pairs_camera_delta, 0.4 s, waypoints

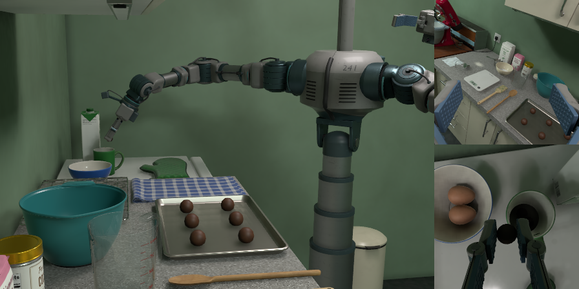R -394 -32 1918, -55 82 14, -7 -21 98, 23. L 449 -267 1178, -69 21 -70, -72 -34 60, 96. Base. Camera 463, 1 -98 -21

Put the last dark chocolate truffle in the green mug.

R: position x=-15 y=+19 z=+34 rotation rx=+0.8 ry=+2.9 rz=-14.1 grip=-4 | L: position x=+0 y=+0 z=+0 | base forward=+0 left=+0 turn_left=+0.0
